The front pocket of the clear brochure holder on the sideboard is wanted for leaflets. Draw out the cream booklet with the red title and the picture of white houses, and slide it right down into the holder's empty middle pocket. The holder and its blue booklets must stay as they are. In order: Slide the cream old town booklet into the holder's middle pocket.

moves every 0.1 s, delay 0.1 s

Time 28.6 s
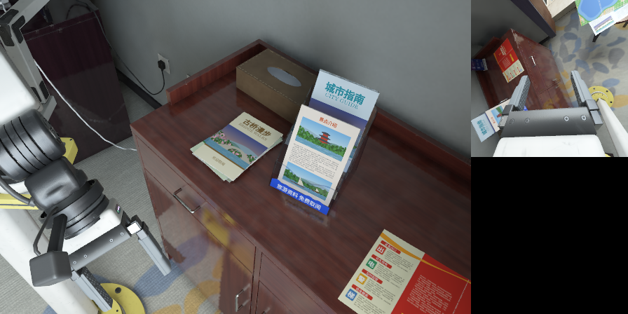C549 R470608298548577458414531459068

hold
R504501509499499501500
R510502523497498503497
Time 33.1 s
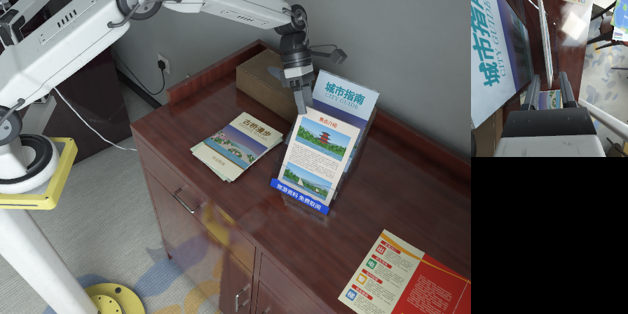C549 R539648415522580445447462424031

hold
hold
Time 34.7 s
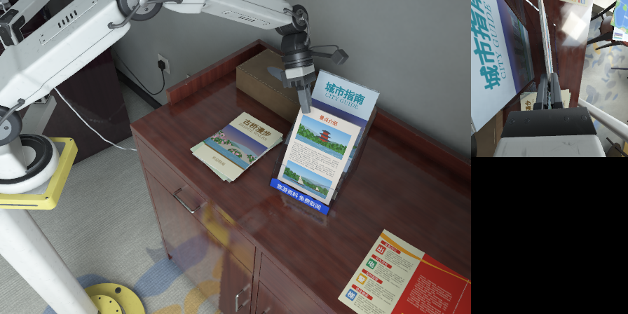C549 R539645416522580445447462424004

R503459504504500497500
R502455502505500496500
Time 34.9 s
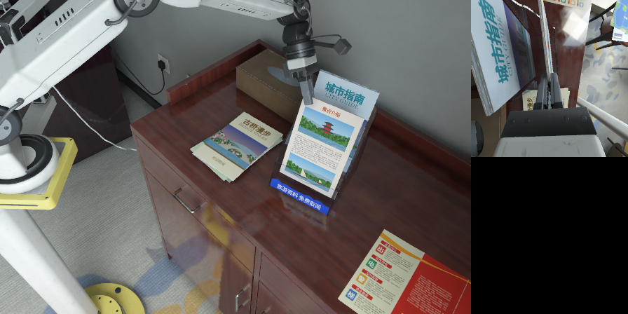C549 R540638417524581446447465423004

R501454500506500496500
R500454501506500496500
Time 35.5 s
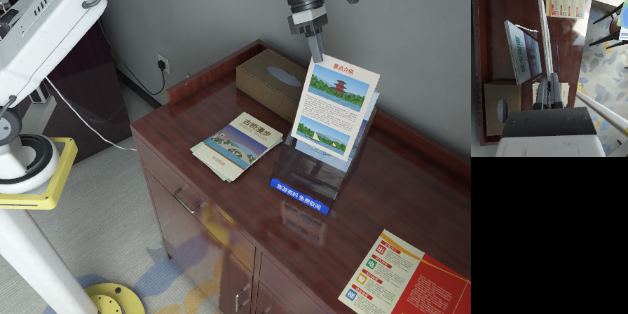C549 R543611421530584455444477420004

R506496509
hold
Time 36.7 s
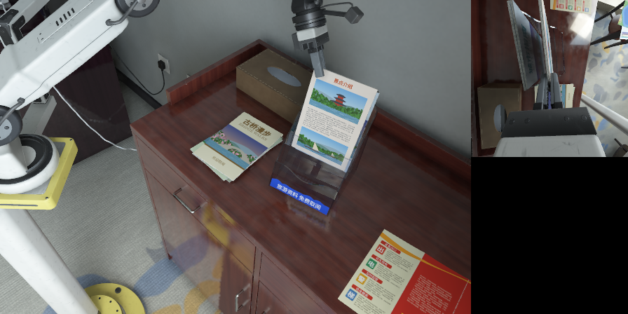C549 R545632424526583450446470422004

R499525499
R498520498
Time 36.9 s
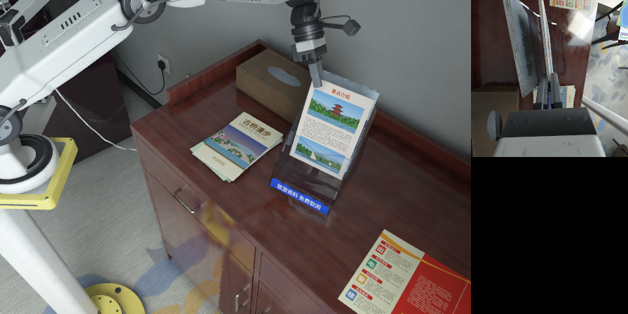C549 R545638423525582448446468422004

R498515498
R499511498
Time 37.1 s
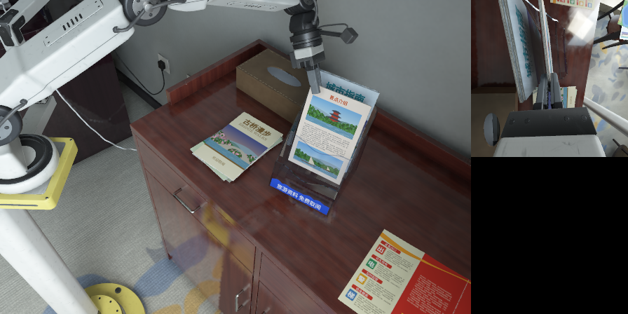C549 R544642423525582449446468422004

R500505499
hold
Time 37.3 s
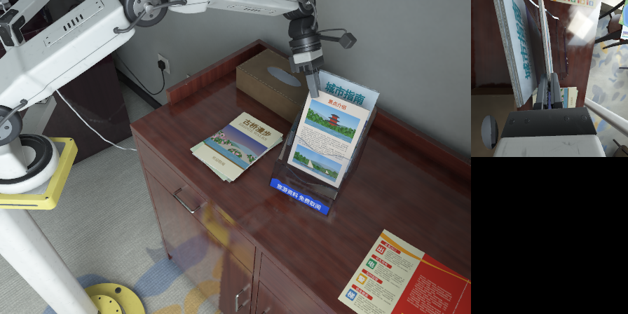C549 R544642423525582449446468422004

hold
R499502499500500500513
hold
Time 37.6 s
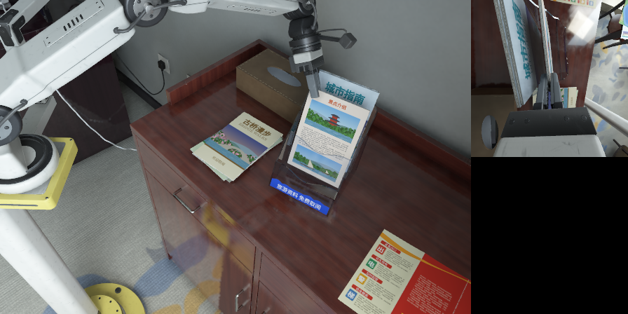C549 R544643423525582449446468422016

R500501500
hold
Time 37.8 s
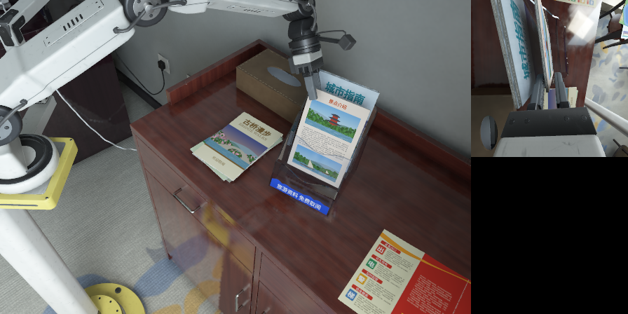C549 R544643423525582449446468422017

R499494504
R495485509
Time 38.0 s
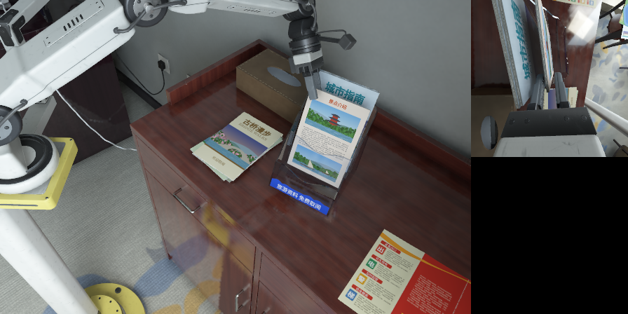C549 R544642423525582449446468422017

R491473517
R489464522
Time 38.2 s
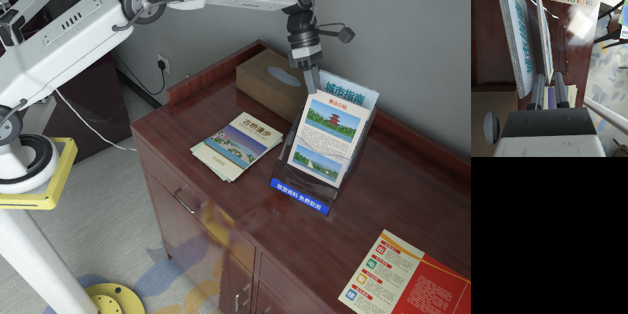C549 R542635428525582449446468422017

R488459525500500500540
R487459526499500500540
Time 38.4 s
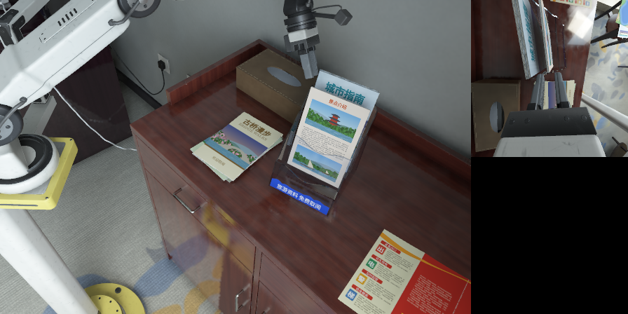C549 R540628432525582449446468422023

R488463523499500500540
R491472518500500500524
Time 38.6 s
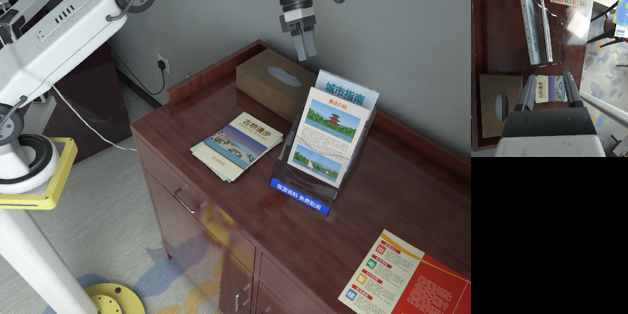C549 R537619438525582448446468422068

R494483511
hold
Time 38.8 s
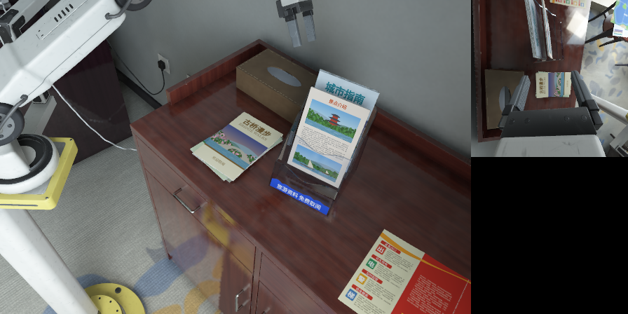C549 R536616439525582448446468422068

hold
hold
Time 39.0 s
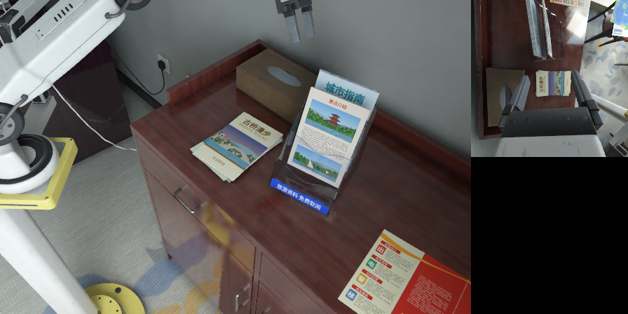C549 R536616439525582448446468422068

hold
hold
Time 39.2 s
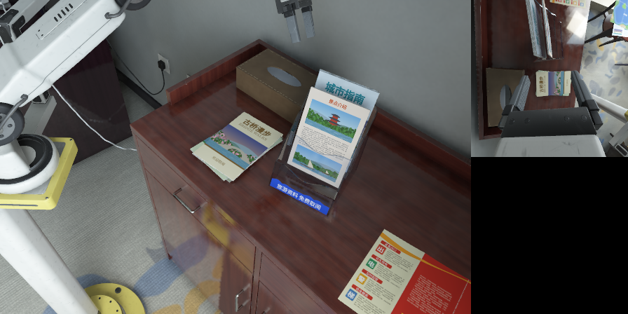C549 R536616439525582448446468422068

hold
hold
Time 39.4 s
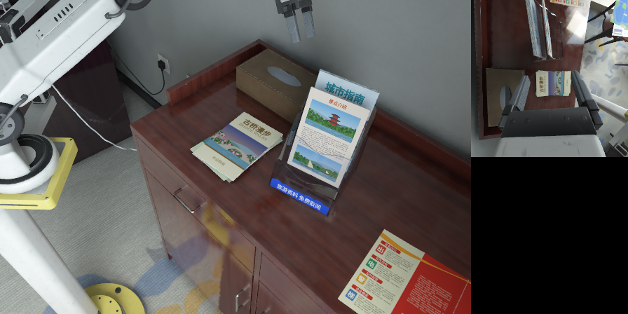C549 R536616439525582448446468422068

hold
hold
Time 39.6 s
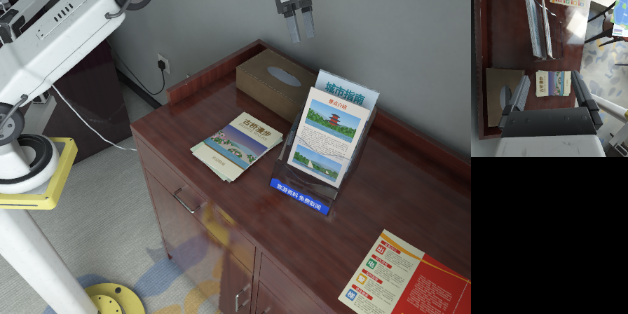C549 R536616439525582448446468422068

done
